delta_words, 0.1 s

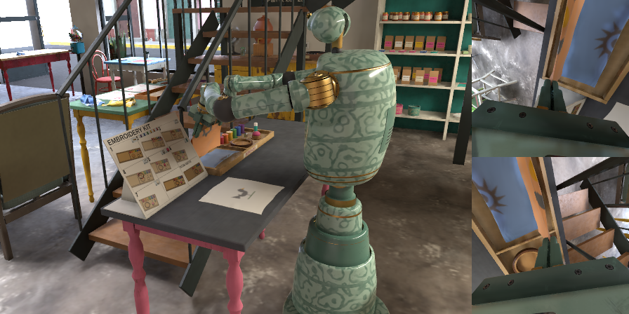R -89 527 1913, -34 92 18, -82 -39 42, 2. L -183 526 1723, -35 92 18, 82 39 -41, 2. Base. Camera 1520, -1 35 94, 100 2 0

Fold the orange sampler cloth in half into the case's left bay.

R left 19 down 3 away 11 tipaway 1 tipleft 3 open 3 L left 19 down 3 away 11 tipaway 1 tipleft 2 open 3 B500500500
